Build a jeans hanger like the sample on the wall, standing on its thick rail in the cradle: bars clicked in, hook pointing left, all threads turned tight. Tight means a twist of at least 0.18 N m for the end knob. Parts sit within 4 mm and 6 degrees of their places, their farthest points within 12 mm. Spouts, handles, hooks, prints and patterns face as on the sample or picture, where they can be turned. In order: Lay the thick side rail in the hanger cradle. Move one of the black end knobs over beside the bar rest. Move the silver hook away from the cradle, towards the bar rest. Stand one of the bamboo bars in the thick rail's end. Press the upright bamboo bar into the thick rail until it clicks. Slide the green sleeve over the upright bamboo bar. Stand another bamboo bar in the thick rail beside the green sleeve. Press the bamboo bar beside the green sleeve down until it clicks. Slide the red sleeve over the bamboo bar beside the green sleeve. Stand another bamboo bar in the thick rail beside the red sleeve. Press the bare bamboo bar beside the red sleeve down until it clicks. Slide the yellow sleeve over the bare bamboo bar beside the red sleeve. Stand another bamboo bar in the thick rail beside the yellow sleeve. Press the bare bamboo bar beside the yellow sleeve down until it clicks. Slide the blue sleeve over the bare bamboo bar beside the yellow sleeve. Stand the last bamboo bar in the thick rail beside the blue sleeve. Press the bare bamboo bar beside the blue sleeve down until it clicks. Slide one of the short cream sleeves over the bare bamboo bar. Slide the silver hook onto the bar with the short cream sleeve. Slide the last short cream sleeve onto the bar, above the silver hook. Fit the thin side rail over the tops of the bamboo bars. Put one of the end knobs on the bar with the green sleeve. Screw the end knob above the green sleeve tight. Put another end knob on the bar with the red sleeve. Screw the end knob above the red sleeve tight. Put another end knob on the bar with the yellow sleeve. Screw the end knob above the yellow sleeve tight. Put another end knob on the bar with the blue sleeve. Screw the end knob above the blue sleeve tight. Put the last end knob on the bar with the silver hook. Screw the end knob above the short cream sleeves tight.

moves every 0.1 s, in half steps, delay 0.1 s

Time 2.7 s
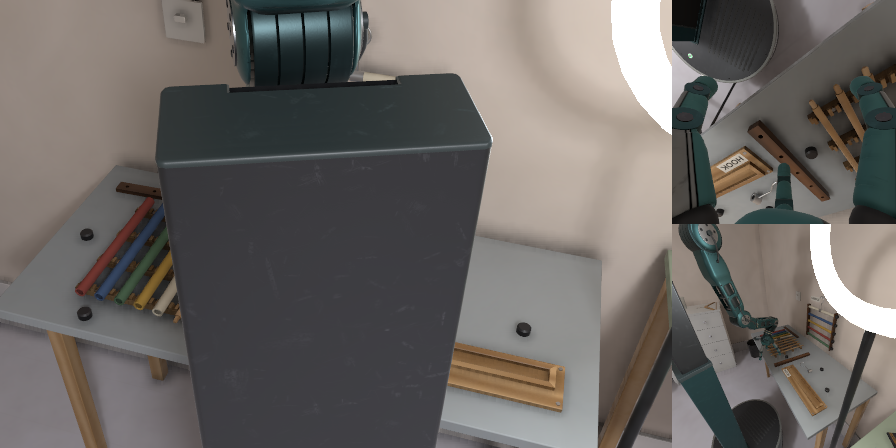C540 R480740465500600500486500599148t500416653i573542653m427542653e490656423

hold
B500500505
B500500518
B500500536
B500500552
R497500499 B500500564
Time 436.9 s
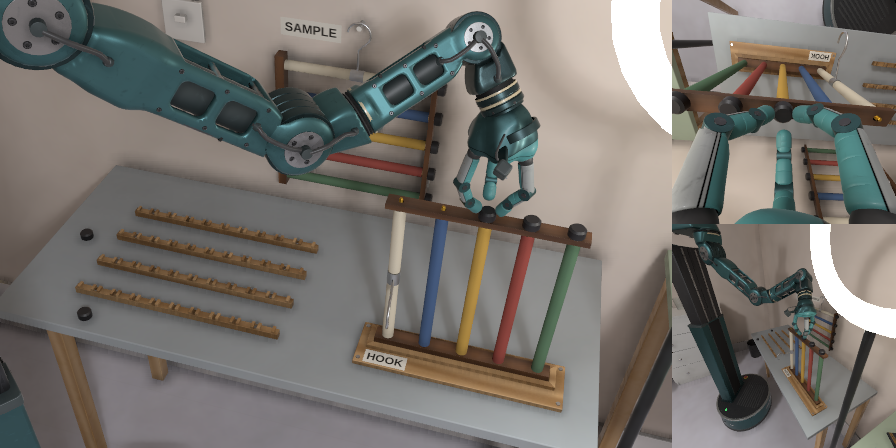C540 R561670468499600500412499548025t500479653i518510652m482510652e488636453

R501506497502398499500
R501504497502432499500
R500502500
hold
hold
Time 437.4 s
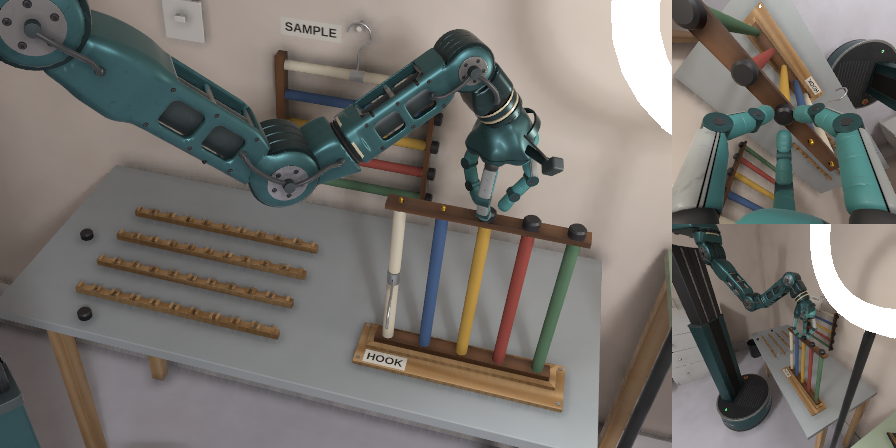C540 R561670468500600500400500491026t500479653i518511652m482510652e486640448

hold
hold
R499508498t500505500i497498500m504498500
R499512498
R500512500t500505500i496498500m504498500
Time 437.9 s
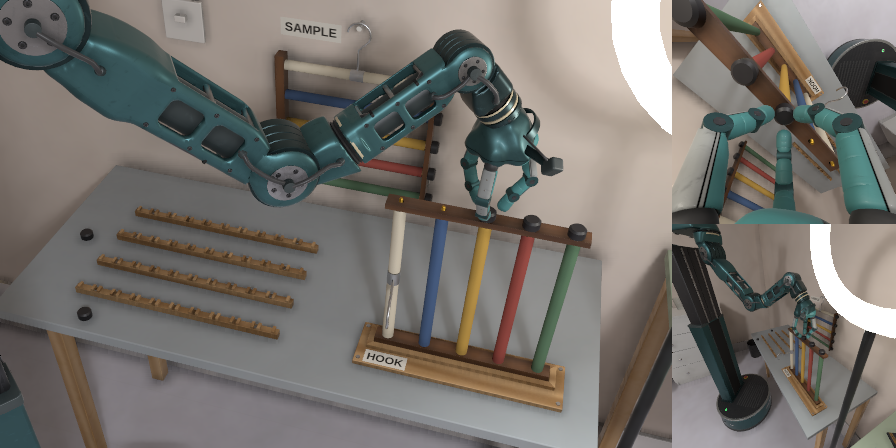C540 R561672468500600501400500491022t500481653i517510652m484509652e486640447

R500504500500508500500t500500499i501500500m504498500
R500504500498544501500t500505498i494497497m506497497
R500504500499582503500t500506497i493496496m507496496
R501504502501606502500i493496497m506497497
R501504502500612500500
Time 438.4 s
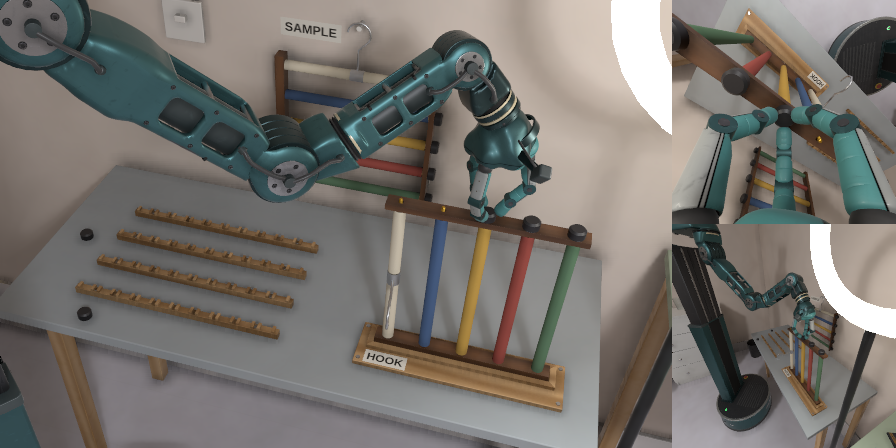C540 R561672468499600501404499528017t500483652i515509651m487508652e488637452

R499504503498612501500
R498504501498612501500
R498504501498614501500
R498504501498606501500
R497502499496570502500
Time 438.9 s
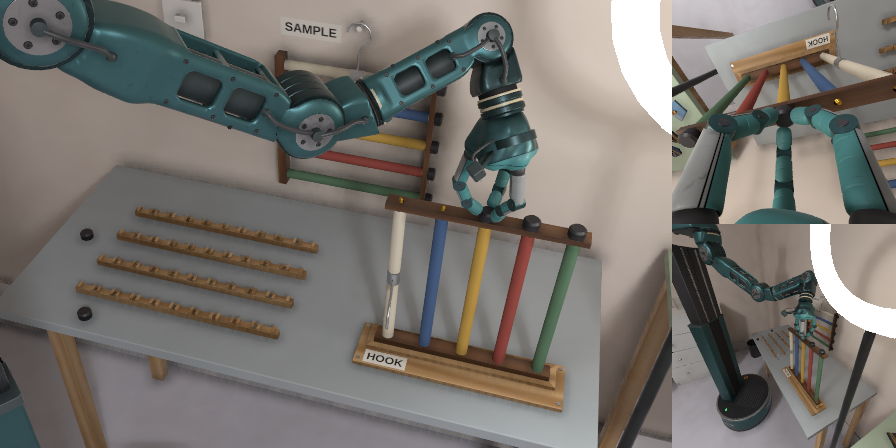C540 R562672468501600501461499592017t500483652i515509651m487508652e495626458

hold
hold
R496502502501500502500
hold
hold
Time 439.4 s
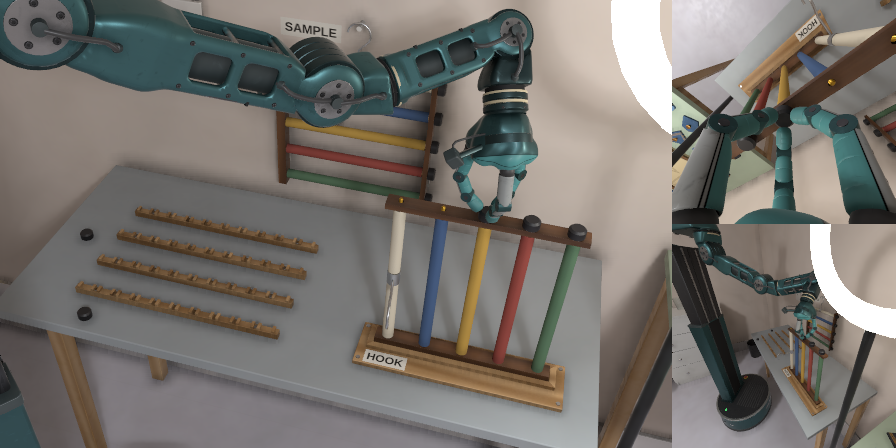C540 R562672468500600500491500600017t500483652i515509651m487508652e499617459

R498492501t500504499i497497499m504498498
R498484501500492500500t500501499i499499499m501499499
R499486503500456500500t500499500i501501500m499500500
R498494501502416499500t500494501i506503501m494504501
R497498499500394500500i504503501
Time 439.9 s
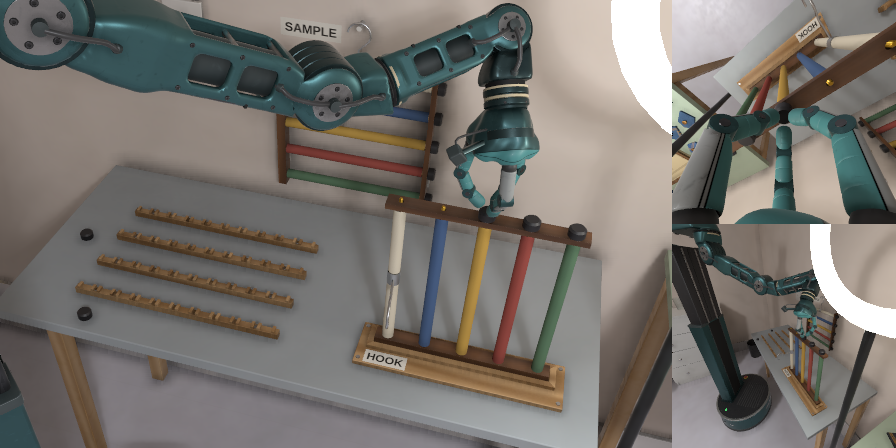C540 R561670468500600500471500596015t500484651i514508651m487507651e495624458

R499500498500390500500t500496501i503502501
R499500498500390500500m498501501
R501502497500390500500
R501504497502390499500
R500506500502396499500
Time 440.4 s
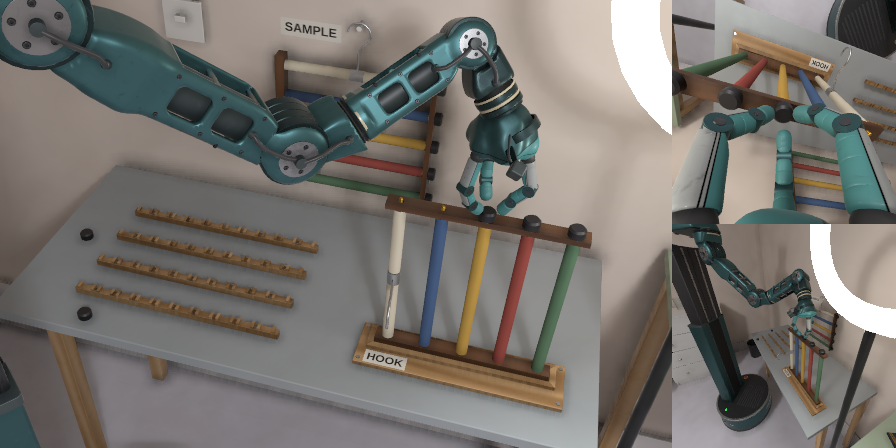C540 R561670468499600500405499530026t500479653i518510652m482511653e487638451

R499504498501432497500
R502502499499472498500
R500502500
hold
Rt500503500i498499501m503498500
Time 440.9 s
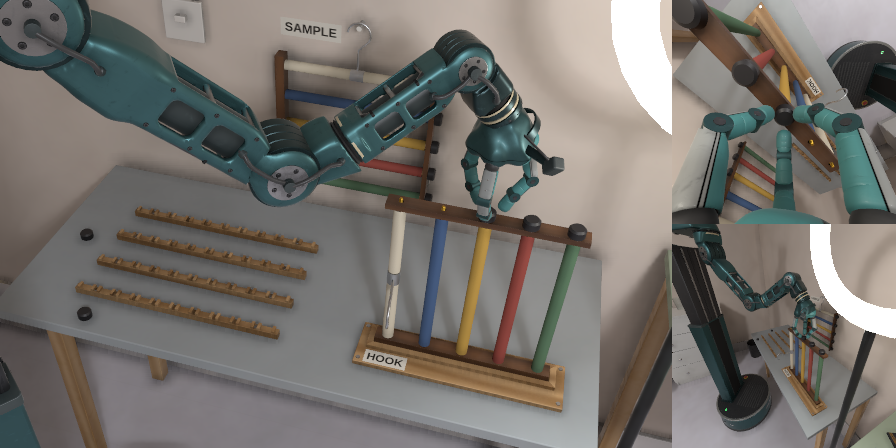C540 R561671468500600500400500490026t500479653i518510652m482511653e486640448

R499508498t500505500i497498501m505497500
R499512498t500505500i496498500m505497500
R499510498t500505500i495497500m505497500
R500506500500508500500t500502499i496498498m504498498
R500506500501544502500t500505497i492495495m508495495
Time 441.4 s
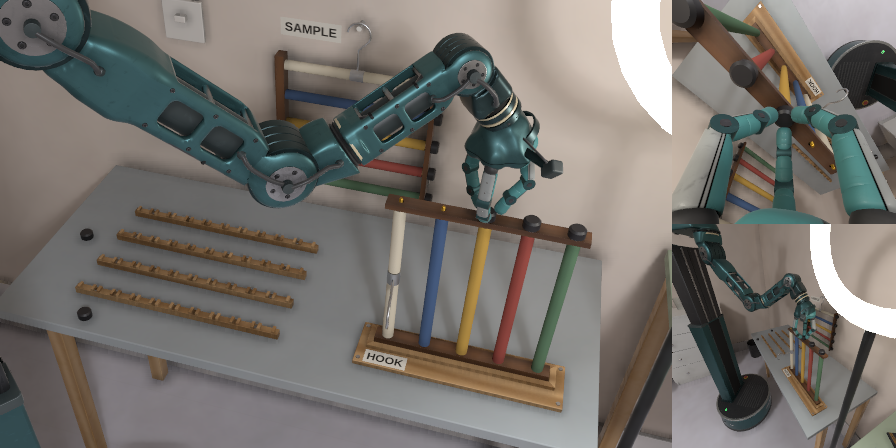C540 R561672468500600500400500491018t500483653i516509653m486508653e486640448

R500506500501584502500
R501506502499606503500i493496496m507496496
R501506502498612501500t500505498i494496498
R501504502498614501500
R500504500498614501500
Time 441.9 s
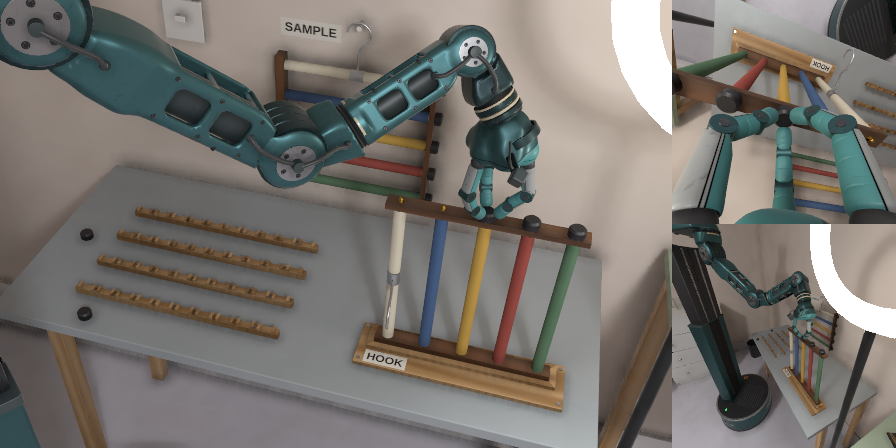C540 R561672468500600501416499554016t500484652i514508652m487508652e489635453

R500506500498614501500
R500504500498606501500
R499504498498570501500
hold
hold
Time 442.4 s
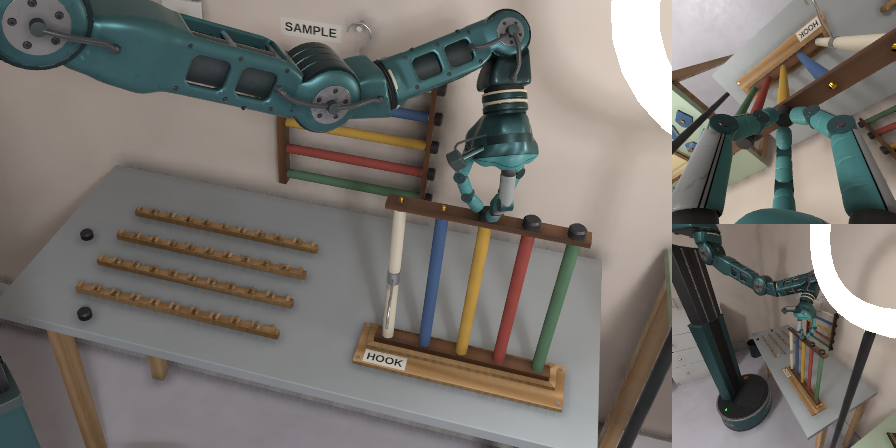C540 R561672468500600501490499599015t500484652i514508652m487507652e499618459

Ri494496497m505497498
R500502500t500504498i495497497m504497498
R500494500t500501499i498499499m501499499
R500486500500494500500t500499500i501500500m499500500
R501488502500458500500t500498500i502501500
R499494503500416500500t500494501i505503501m495503501
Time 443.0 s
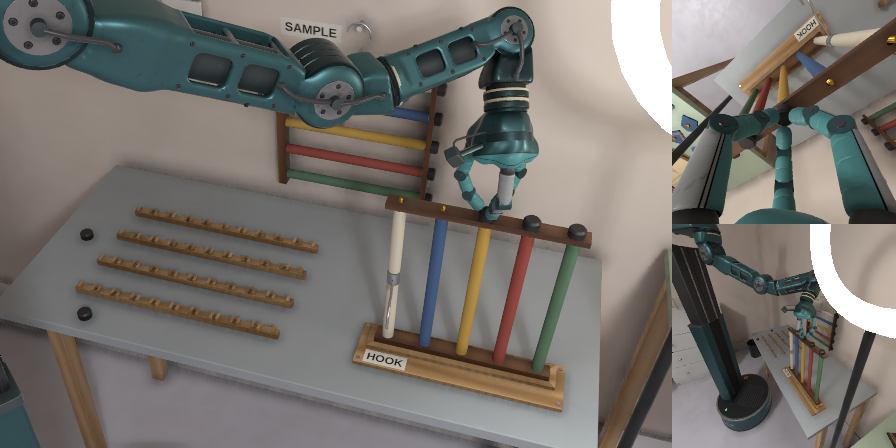C540 R562670468500600501486499599015t500484652i514508652m487507651e498620459

R497498499500394500500m495503501
R497498499500390500500
R499500498500388500500
R501502497499388498500m499501500
R501506497501390497500
